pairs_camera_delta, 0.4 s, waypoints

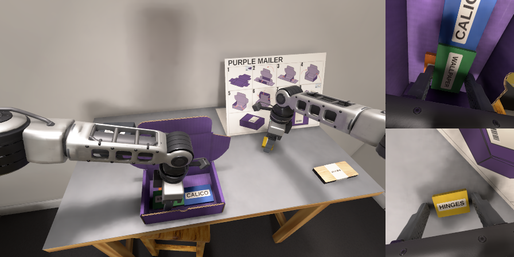R 297 54 679, 0 73 68, 43 -62 66, 73. L -74 198 504, -21 74 65, 15 68 -72, 53. Base. Camera 1300, 0 -73 -69

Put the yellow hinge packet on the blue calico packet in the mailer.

R: position x=+0 y=-1 z=-2 grip=-28 | L: position x=+0 y=-2 z=-1 rotation rx=+0.0 ry=-0.1 rz=+0.0 grip=+12 | base forward=+0 left=+0 turn_left=+0.0
